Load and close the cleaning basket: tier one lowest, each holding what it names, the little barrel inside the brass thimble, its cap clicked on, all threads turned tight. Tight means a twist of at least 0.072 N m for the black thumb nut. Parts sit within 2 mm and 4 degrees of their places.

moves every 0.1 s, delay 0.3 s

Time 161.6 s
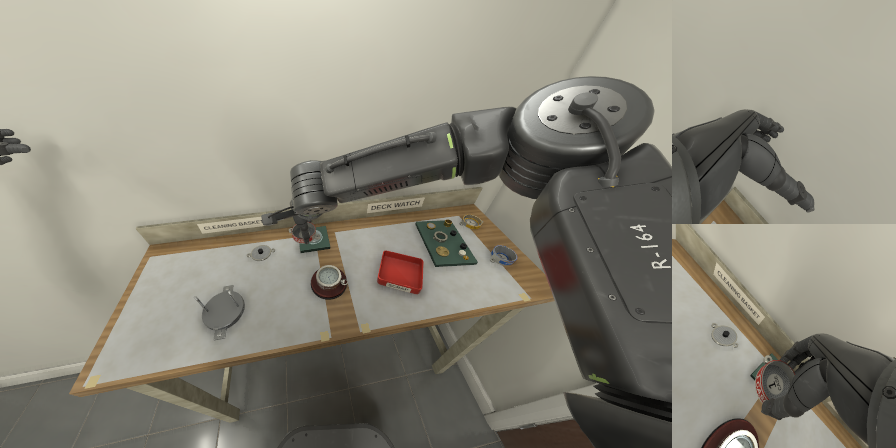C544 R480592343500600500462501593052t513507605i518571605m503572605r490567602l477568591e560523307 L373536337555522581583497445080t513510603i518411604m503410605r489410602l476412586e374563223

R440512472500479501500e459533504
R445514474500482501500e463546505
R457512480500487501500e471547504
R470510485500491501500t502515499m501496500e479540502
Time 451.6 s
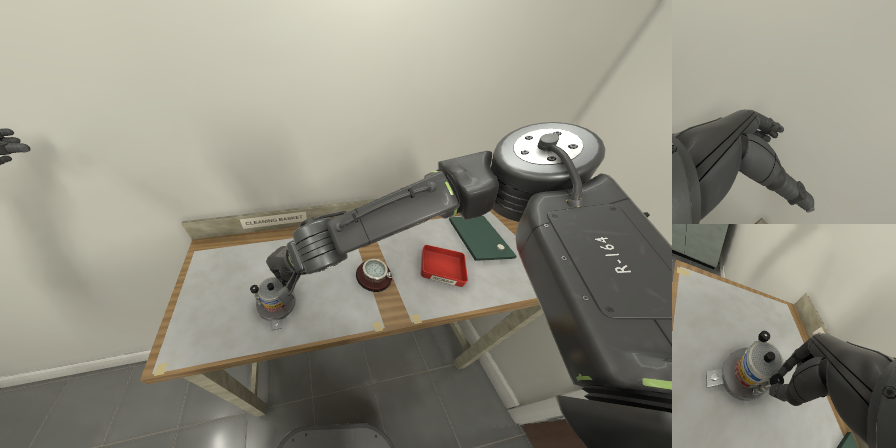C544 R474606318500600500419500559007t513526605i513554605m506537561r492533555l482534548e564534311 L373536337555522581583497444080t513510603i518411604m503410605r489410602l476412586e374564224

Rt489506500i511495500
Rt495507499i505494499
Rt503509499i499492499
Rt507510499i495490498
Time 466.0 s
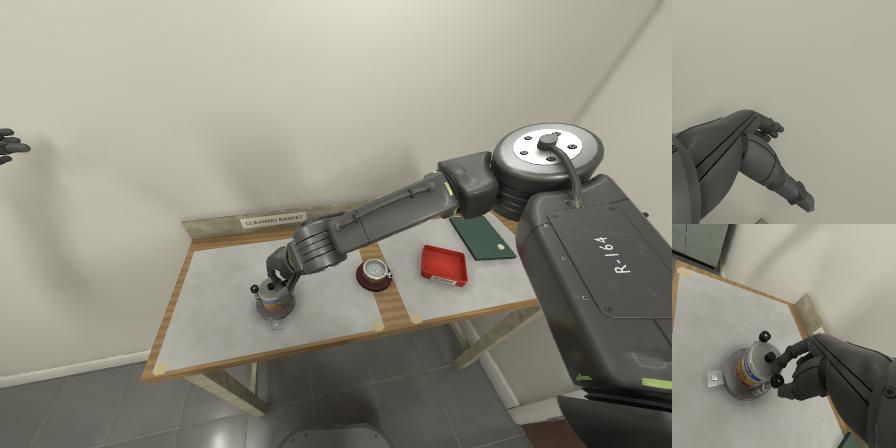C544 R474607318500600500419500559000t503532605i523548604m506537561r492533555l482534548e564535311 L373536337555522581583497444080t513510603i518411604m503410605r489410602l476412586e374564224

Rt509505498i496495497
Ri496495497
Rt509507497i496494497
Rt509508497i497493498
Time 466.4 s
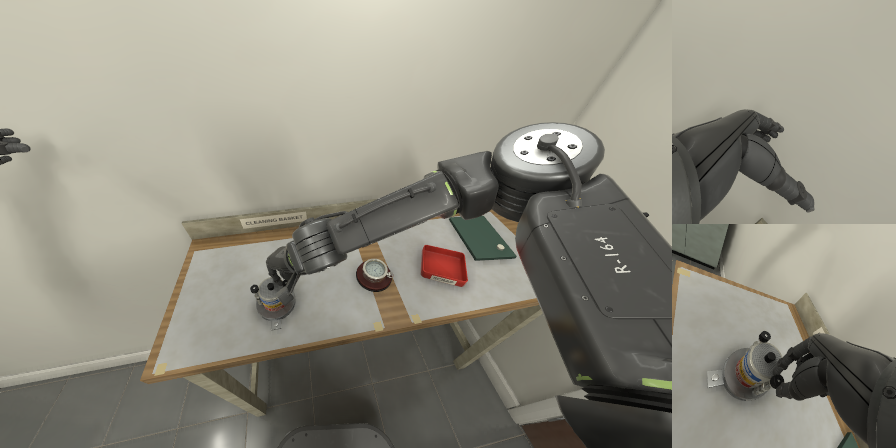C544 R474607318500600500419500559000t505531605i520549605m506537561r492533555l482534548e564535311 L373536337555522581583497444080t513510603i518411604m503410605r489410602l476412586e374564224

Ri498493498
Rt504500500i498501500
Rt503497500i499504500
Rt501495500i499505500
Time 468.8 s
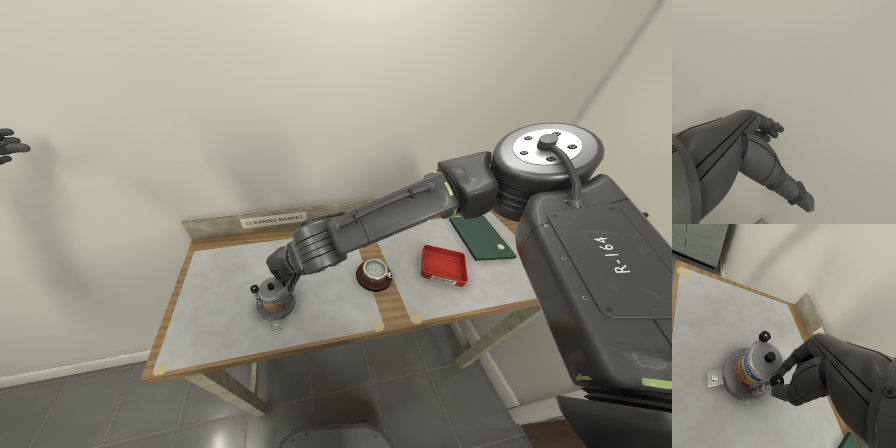C544 R474607318500600500419500559004t511527605i514552605m506537561r492533555l482534548e564535311 L373536337555522581583497444080t513510603i518411604m503410605r489410602l476412586e374564224

Rt495498500i504503500
Rt489502500i509499500
Rt487505500i511495500
Rt491507500i508493500
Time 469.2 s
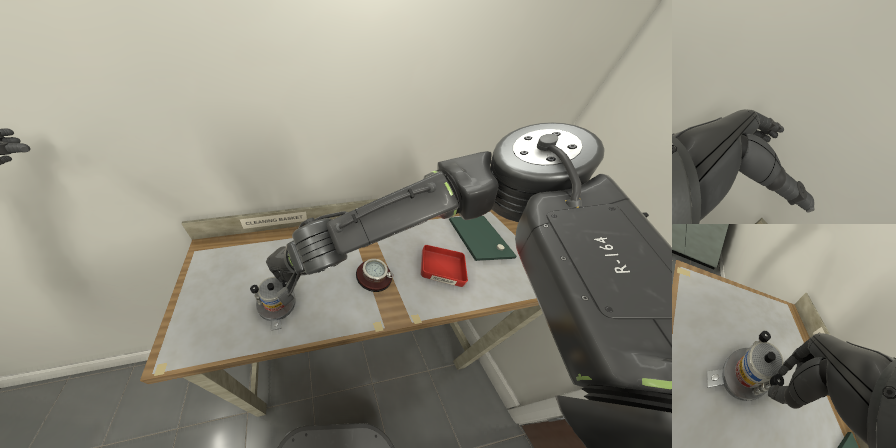C544 R474607318500600500419500559010t513524605i513556605m506537561r492533555l482534548e564535311 L373536337555522581583497444080t513510603i518411604m503410605r489410602l476412586e374564224

Rt498508499i502493499
Rt505509499i497491498
Rt508510499i495491498
Rt508505500i496494499
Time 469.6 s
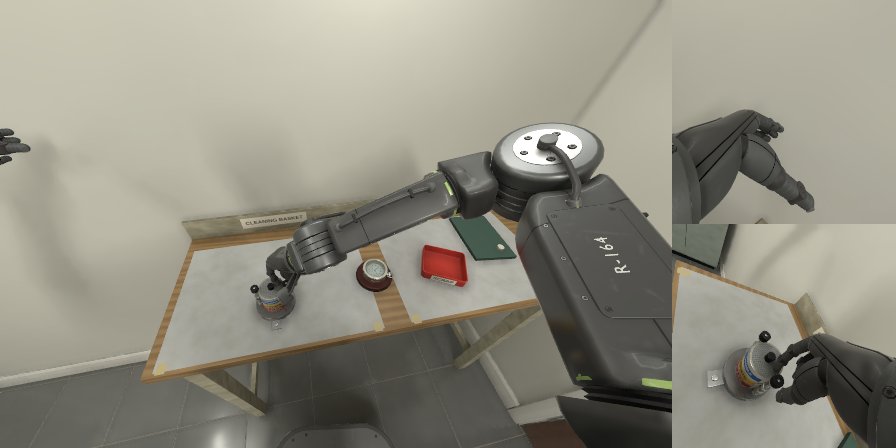C544 R474607318500600500419500559006t500527605i524553605m506537561r492533555l482534548e564535311 L373536337555522581583497444080t513510603i518411604m503410605r489410602l476412586e374564224

hold
Rt508504499i497495498
Rt508505498i496495497
R501500499t509505498i496495497
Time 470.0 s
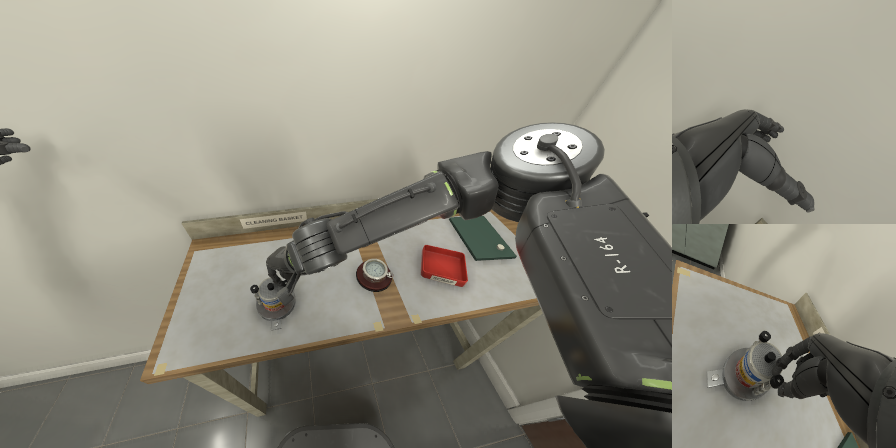C544 R474607318500600500419500559000t503532605i522548605m506537561r492533555l482534548e564535311 L373536337555522581583497444080t513510603i518411604m503410605r489410602l476412586e374564224

Rt509506498i496494498
Rt509507498i496494498
Rt508508497
hold
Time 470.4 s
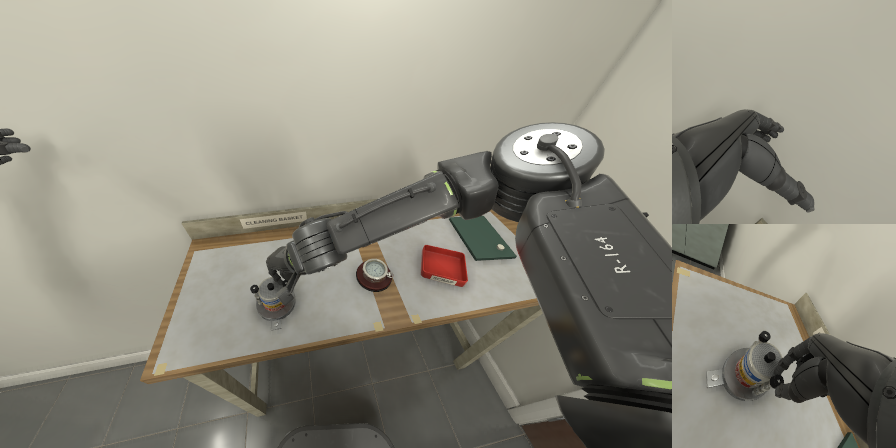C544 R474607318500600500419500559001t506529605i518550605m506537561r492533555l482534548e564535311 L373536337555522581583497444080t513510603i518411604m503410605r489410602l476412586e374564224

Rt503499500i498502500
Rt502496500i499505500
Rt502495500i499505500
Rt497497500i502504500
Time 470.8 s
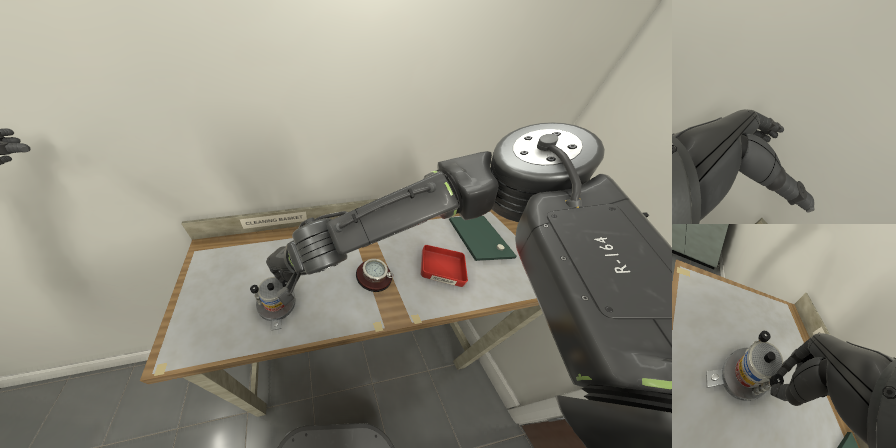C544 R474607318500600500419500559004t512528605i514552605m506537561r492533555l482534548e564535311 L373536337555522581583497444080t513510603i518411604m503410605r489410602l476412586e374564224

Rt491500500i507500500
Rt487504500i511496500
Rt489506500i511494500
Rt495507499i505493499
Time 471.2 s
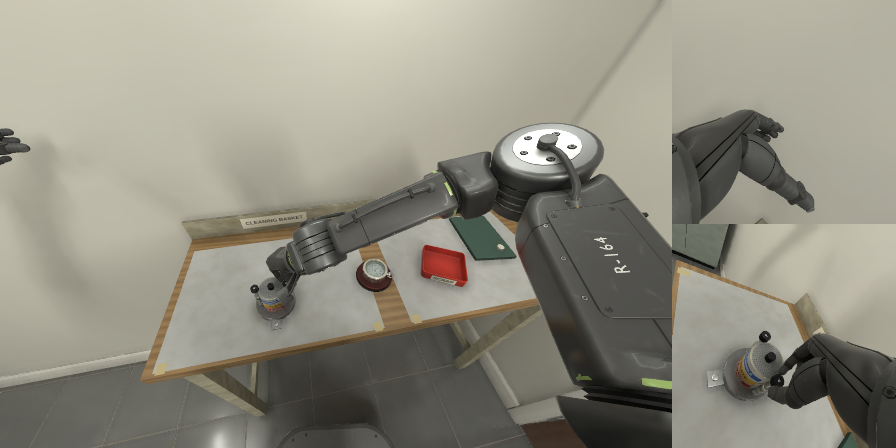C544 R474607318500600500419500559011t513523605i513557605m506537561r492533555l482534548e564535311 L373536337555522581583497444080t513510603i518411604m503410605r489410602l476412586e374564224

Rt503509499i499492498
Rt508510499i495491498
Rt508506500
Rt507505500i496495499
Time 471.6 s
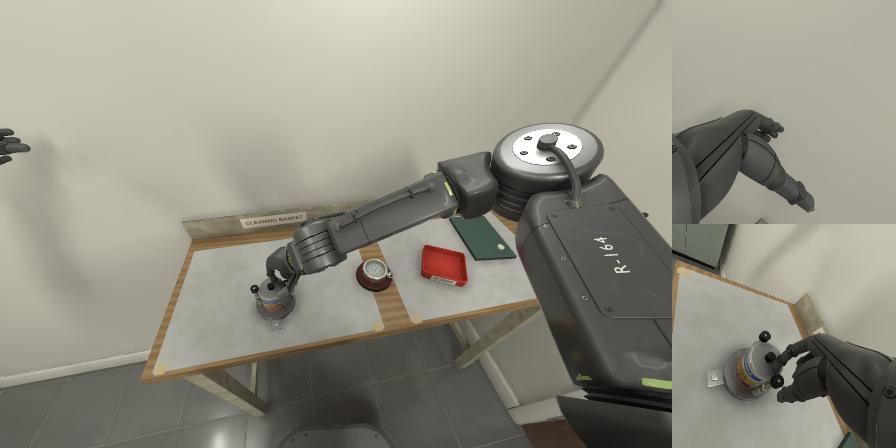C544 R474607318500600500419500559004t500528605i525552605m506537561r492533555l482534548e564535311 L373536337555522581583497444080t513510603i518411604m503410605r489410602l476412586e374564224

Rt507505499
Rt508505499i496495498
Rt509505498i496495497
Rt509506498i495495498
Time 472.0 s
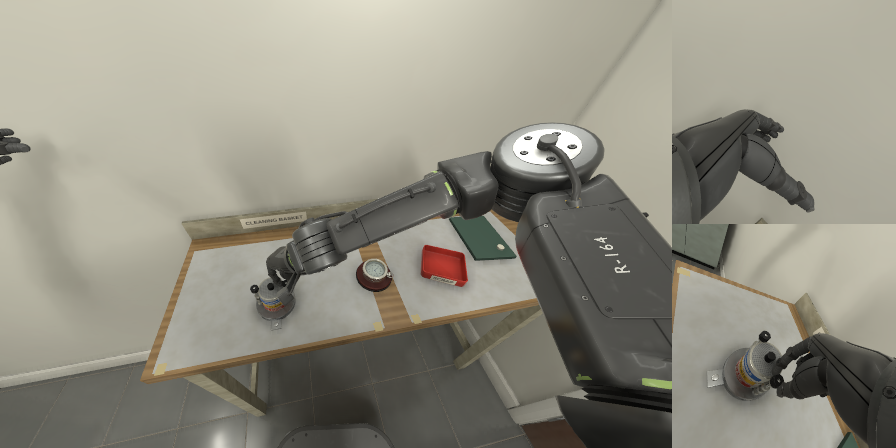C544 R474607318500600500419500559000t504531605i522548605m506537561r492533555l482534548e564535311 L373536337555522581583497444080t513510603i518411604m503410605r489410602l476412586e374564224

Rt509507497
Rt509508497i496493497
Ri498492497
Rt504500500i498501500
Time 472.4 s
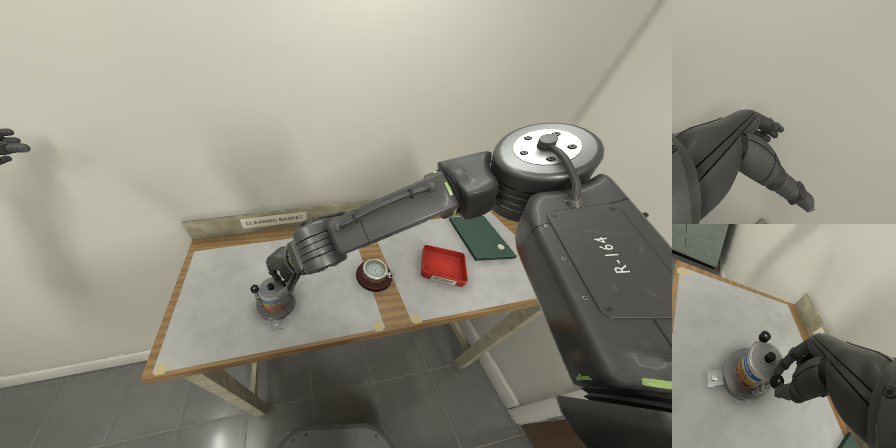C544 R474607318500600500419500559002t506529605i518551605m506537561r492533555l482534548e564535311 L373536337555522581583497444080t513510603i518411604m503410605r489410602l476412586e374564224

Rt502497500i499503500
Rt501495500i499505500
Rt499496500i501504500
Rt494498500i506502500
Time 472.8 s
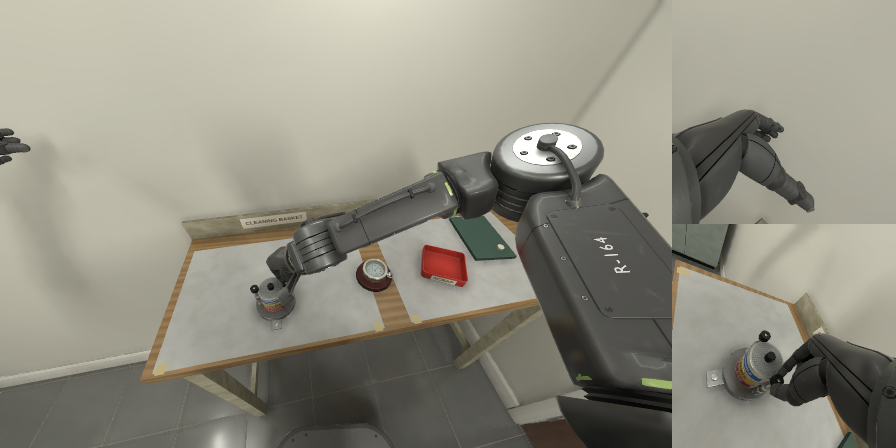C544 R474607318500600500419500559005t512527605i513552605m506537561r492533555l482534548e564535311 L373536337555522581583497444080t513510603i518411604m503410605r489410602l476412586e374564224

Rt489503500i511498500
Rt487506500i511495500
Rt492507500i507494500
Rt500508499i501492499
